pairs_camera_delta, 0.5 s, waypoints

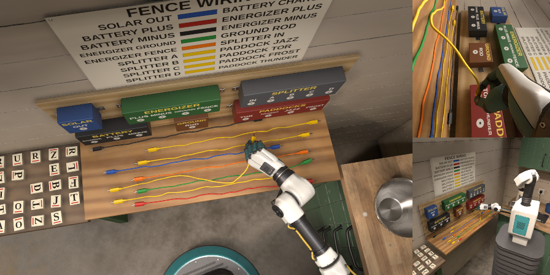R 156 21 1233, -13 -69 72, -92 -20 -35, 2, tips 14 34 124, 16 58 124, 7 45 63, -10 43 56, -22 42 51. Base. Camera 1293, 0 -27 -96

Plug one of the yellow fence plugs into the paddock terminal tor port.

position x=-8 y=-15 z=+3 rotation rx=+1.3 ry=-6.1 rz=-8.7 grip=-2 thumb thumb_x=+1 thumb_y=+10 thumb_z=-3 index index_x=+1 index_y=-7 index_z=-2 middle middle_x=+0 middle_y=+0 middle_z=+0 ring ring_x=+0 ring_y=-1 ring_z=+0 little little_x=+1 little_y=-1 little_z=+1 | base forward=+0 left=+0 turn_left=+0.0
